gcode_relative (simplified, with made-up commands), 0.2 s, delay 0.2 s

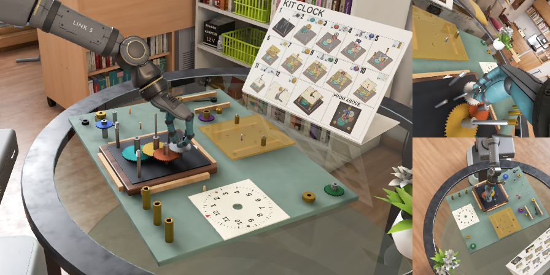R 585 -64 77, 2 0 -100, 81 -58 2, 5, tips 13 28 104, 21 45 106, 5 47 105. Base. Camera 497 -1064 649, 13 86 -49, 99 -13 3

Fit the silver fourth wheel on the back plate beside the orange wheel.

G91 G1 X0.0 Y0.0 Z0.0 A0.0 B0.0 C0.0 S11.0
M100 (thumb) -0.2 -1.6 0.1
M100 (index) 0.2 1.5 0.2
M100 (middle) 0.0 2.5 0.3
